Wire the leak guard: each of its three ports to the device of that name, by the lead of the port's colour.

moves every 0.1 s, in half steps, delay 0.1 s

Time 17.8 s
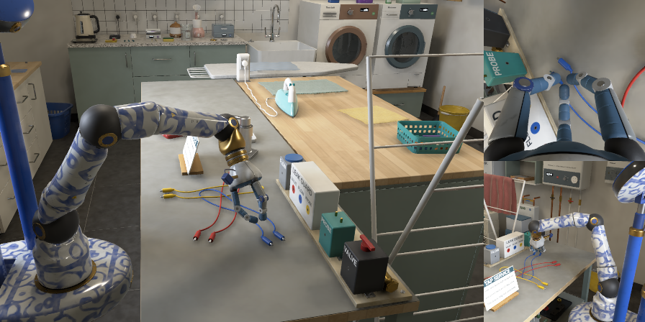C524 R510644483536579451453561564008t500486645i509505644m491505644e421578470

R513536473t500496502
R511536477
R509532484500502500500
R505526490
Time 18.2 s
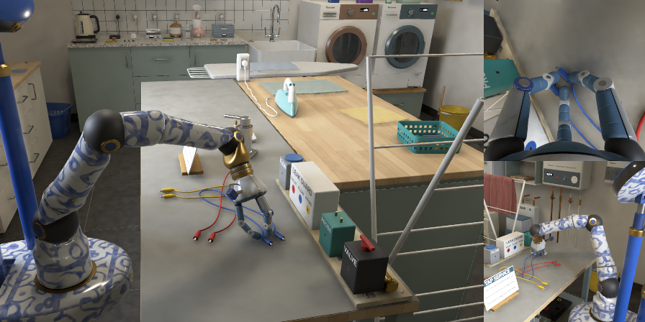C524 R512651478536579451453561564019t500482647i515508647m485508647e423579469

hold
hold
Ri501504501m499504501
R500500498i501505502m499505502
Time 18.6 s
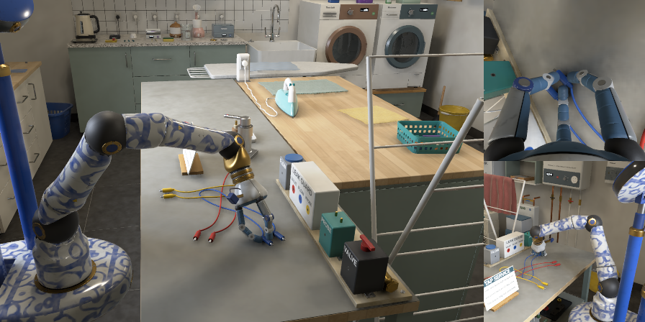C524 R512653478536579451454561564016t500482647i514505645m486505645e424580468

R500494500i502506502
R498494504m499506502
R496498506500502500500i502504502
R496504504i502503501m498503501
